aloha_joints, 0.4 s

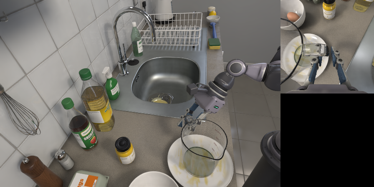R joints 14 -22 122 32 65 128, 343 31 994, 53 37 -77, 52 -85 -5, 24. Camera 330 412 1479, 28 -70 -65, -95 -27 -12
[0.249, -0.389, 2.132, 0.563, 1.138, 2.234, 0.22]

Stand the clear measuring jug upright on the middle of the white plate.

[0.275, -0.439, 2.070, 0.574, 1.154, 2.212, 0.24]
